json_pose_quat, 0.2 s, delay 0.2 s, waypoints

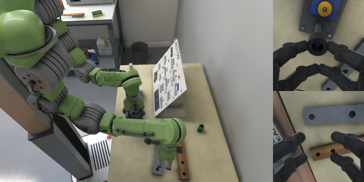R 386 -421 149, 0 0 -100, 58 82 0, 37, tips 18 -27 147, 18 26 147, -18 26 147, -18 -26 146. L 332 -175 141, -2 -8 -100, 100 -9 -1, 23, tips 19 18 147, 18 -21 146, -18 -5 141, -18 6 141. Base. Camera 219 -643 927, 17 61 -77, 94 -33 -5
{"right": {"position": [0.386, -0.421, 0.149], "rotation": [0.000, 0.302, 0.953, 0.000], "gripper": 0.037, "thumb": [0.018, -0.027, 0.147], "index": [0.018, 0.026, 0.147], "middle": [-0.018, 0.026, 0.147], "ring": [-0.018, -0.026, 0.146]}, "left": {"position": [0.332, -0.175, 0.141], "rotation": [0.025, 0.738, 0.673, -0.035], "gripper": 0.023, "thumb": [0.019, 0.018, 0.147], "index": [0.018, -0.021, 0.146], "middle": [-0.018, -0.005, 0.141], "ring": [-0.018, 0.006, 0.141]}, "base": [0.000, 0.000, 0.000]}

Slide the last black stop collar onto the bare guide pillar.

{"right": {"position": [0.386, -0.422, 0.149], "thumb": [0.018, -0.026, 0.147], "index": [0.018, 0.027, 0.147]}, "left": {"position": [0.332, -0.175, 0.096], "rotation": [0.028, 0.738, 0.674, -0.031], "gripper": 0.009, "thumb": [0.019, -0.004, 0.138], "index": [0.018, 0.011, 0.131], "middle": [-0.018, 0.009, 0.134], "ring": [-0.018, -0.008, 0.134]}, "base": [0.001, 0.000, 0.000]}
